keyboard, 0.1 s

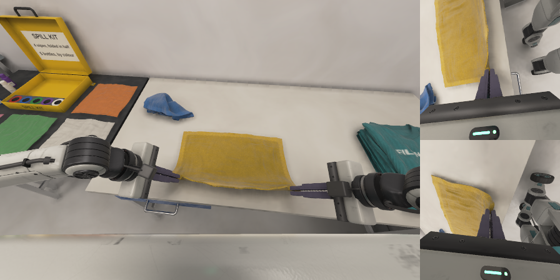R 266 472 143, -35 90 27, -9 25 -96, 4. L -115 471 185, 40 90 20, -10 26 -96, 3. Base. Head 0 54. Camera 1352, 0 81 58, 100 0 0

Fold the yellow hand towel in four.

R> x2 L> x3
